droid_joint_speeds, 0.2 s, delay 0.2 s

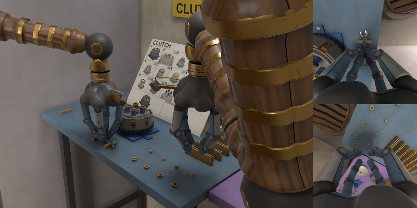R joints 26 20 -77 112 21 -115 69, 459 50 933, 0 -1 -100, 98 -18 0, 29, tips 0 -25 179, 25 0 179, 0 24 178, -25 0 179. L joints 97 60 -129 122 43 -79 87, 390 381 853, 0 0 -100, -68 -73 0, 1, tips 0 9 181, 12 -2 181, 1 -12 181, -12 0 180. Torso joints 515. Base. Camera -71 -396 1307, 62 70 -36, 75 -66 1

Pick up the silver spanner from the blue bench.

[0.00, 0.00, 0.00, 0.00, 0.00, 0.00, 0.00, 0.85, 0.000, 0.000, 0.000, 0.000, 0.000, 0.000, 0.000, 0.000, 0.000, 0.000, 0.000, 0.000, -0.04, 0.20, 0.32, 0.11, 0.34, -0.12, 0.61, 1.00, 0.000, 0.000, 0.000, 0.000, 0.000, 0.000, 0.000, 0.000, 0.000, 0.000, 0.000, 0.000, 0.001, 0.000, 0.000, 0.00]
